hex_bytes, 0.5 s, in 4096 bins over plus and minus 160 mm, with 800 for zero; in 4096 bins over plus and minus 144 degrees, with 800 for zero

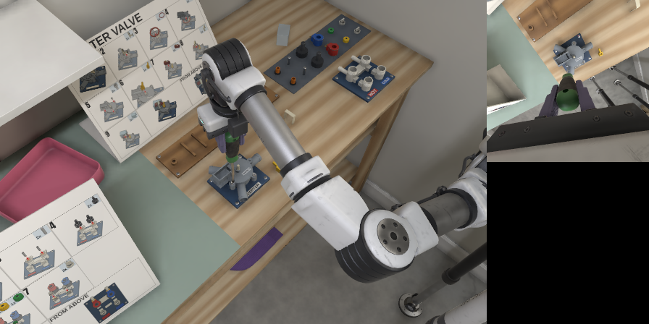R -27 706 508, 0 100 2, 88 -1 47, 31. Base. Camera 931, 0 84 55, 100 0 0

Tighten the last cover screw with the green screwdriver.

8177E480F7EC7FAB76CD7800800800
